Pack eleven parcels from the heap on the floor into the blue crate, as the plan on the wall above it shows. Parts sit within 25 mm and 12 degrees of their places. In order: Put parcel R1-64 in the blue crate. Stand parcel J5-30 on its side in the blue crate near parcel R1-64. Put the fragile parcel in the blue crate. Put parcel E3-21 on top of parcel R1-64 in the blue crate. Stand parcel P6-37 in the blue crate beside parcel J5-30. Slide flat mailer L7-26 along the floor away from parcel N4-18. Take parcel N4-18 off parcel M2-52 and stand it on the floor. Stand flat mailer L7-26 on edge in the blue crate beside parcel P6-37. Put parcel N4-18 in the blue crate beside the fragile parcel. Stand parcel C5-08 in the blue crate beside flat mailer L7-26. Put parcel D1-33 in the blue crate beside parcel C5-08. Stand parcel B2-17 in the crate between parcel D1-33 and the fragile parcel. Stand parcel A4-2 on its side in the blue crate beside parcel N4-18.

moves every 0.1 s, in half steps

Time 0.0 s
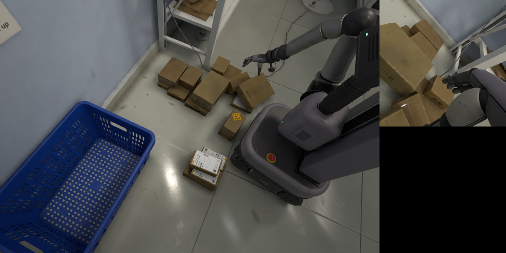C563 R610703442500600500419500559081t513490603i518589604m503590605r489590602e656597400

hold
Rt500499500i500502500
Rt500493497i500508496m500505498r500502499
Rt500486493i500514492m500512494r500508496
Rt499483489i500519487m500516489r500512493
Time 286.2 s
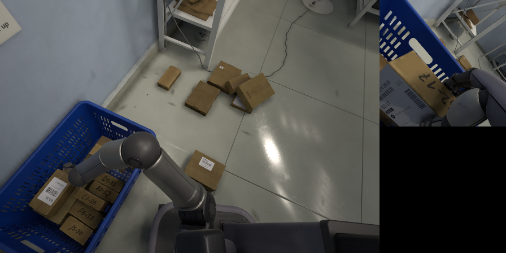C563 R437711313503599512542488590047t512508605i518567605m503568605r489568602e482618289

R501598498502502500500
R501608496
R501610496
R501602498
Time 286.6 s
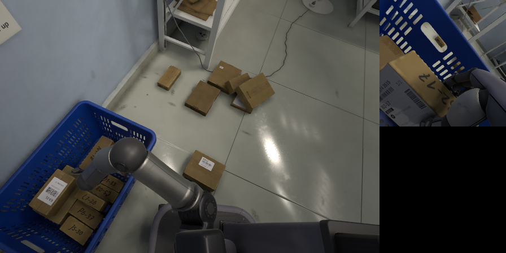C563 R437728312504599512543487589047t512508605i518567605m503568605r489568602e473627289

R500596500
R500592500500500502500
R498590500
R500588500i499488498m501493499r501497499e462568487
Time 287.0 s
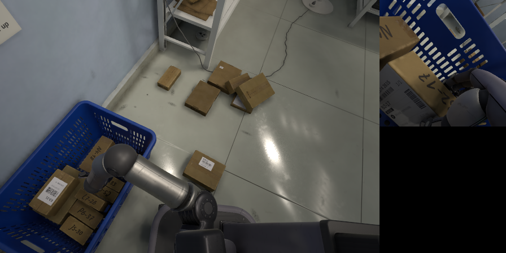C563 R437744313503599513543487589047t512508605i518567605m503568605r489568602e466638289

R499584502
R500570502
R500556502
R500544502
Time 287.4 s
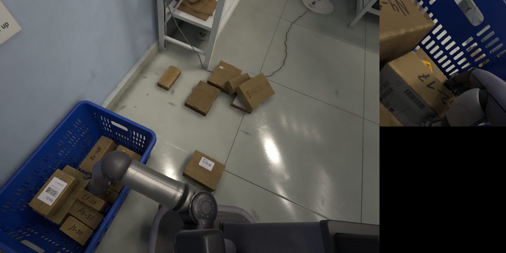C563 R437756313503599513543487589046t512508605i517567605m504568605r490568602e461648287

R500536502
R499524502
hold
Rt502521497i500489499r500497500
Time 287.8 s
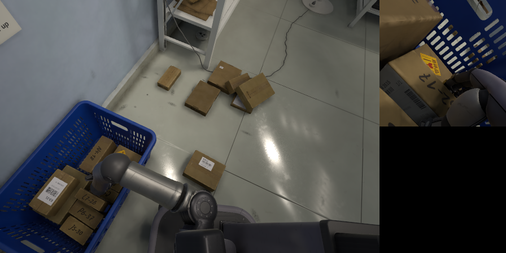C563 R437760313503599513543487589046t512508605i517567605m504568605r490568602e460653287

hold
hold
Rt500511499i500494499m500497499r500499500
Rt499500500i499500500m499500500r500501500
Rt499499500i500501500m500502500r500502500
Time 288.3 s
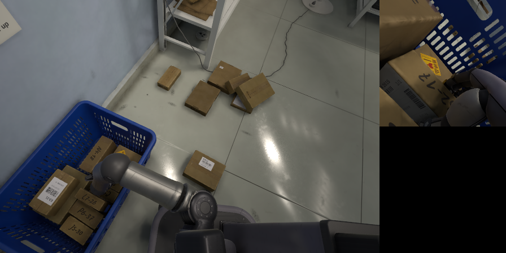C563 R437760313503599513543487589049t513506605i517568605m503568605r490569602e460653287

Rt499498500i500503500m500503500r500503500
Rt500498500i500504500m501504500r500504500
Rt500495500i500507500m500507500r500507500
hold
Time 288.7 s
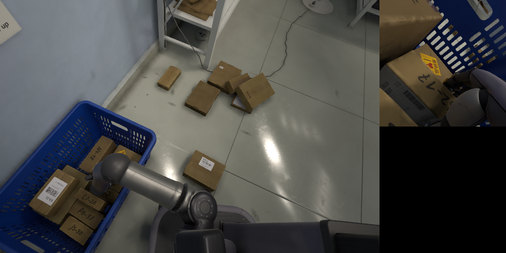C563 R437760313503599513543487589059t513502605i517574605m504574605r490574602e460653287

Rt500498500
R500486498
R501464496t500501500i501501500
R500440494
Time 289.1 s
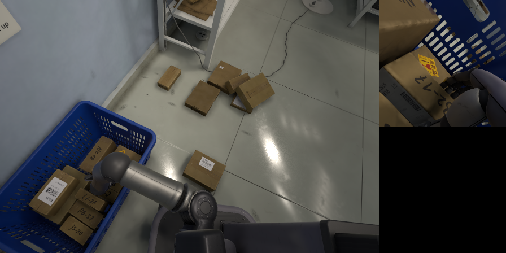C563 R437757313503599513543488589061t512502605i517576605m503576605r490577602e460651287

R499418494502500500500
R496408501500498502500
R490402511498492507500
R481414521495482512500
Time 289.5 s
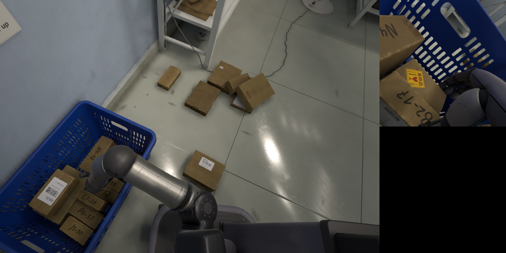C563 R436743314500599512541489591061t512502605i518576605m503576605r490577602e465640289

R466434529492472518500
R456454532491466523500
R450466529494462524500
R444472524496458526500e523476509
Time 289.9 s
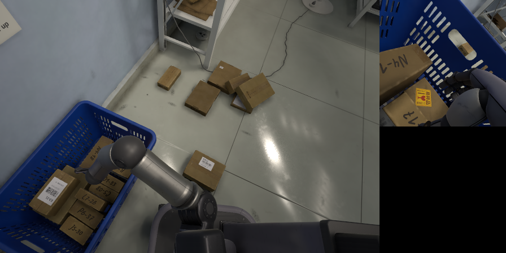C563 R428735318487599506524497597061t512502605i518576605m503576605r490577602e472632293

R441474519498458525500
R439472513500456523500
R438470509500456523500
R437468506500456523500
